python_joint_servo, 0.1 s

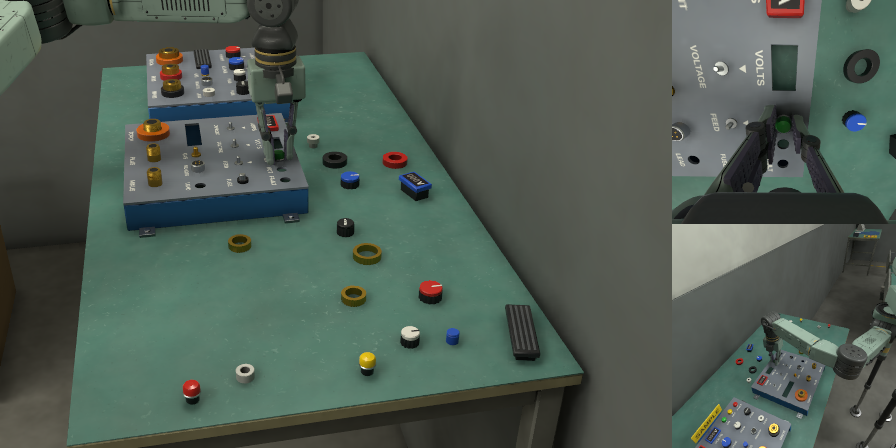R joints -58 99 87 96 80 92 69, 746 87 69, 0 0 -100, 95 -31 0, 18. Torso joints 618. Base. Camera 220 -1000 664, 43 74 -52, 87 -50 1
arm.servo_j([-1.018, 1.734, 1.520, 1.681, 1.401, 1.601, 1.212])
arm.gripper.move(0.018)
torso.move(0.618)
base.move(0.000, 0.000, 0.000)

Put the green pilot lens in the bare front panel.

arm.servo_j([-1.016, 1.723, 1.534, 1.681, 1.412, 1.590, 1.212])
arm.gripper.move(0.009)
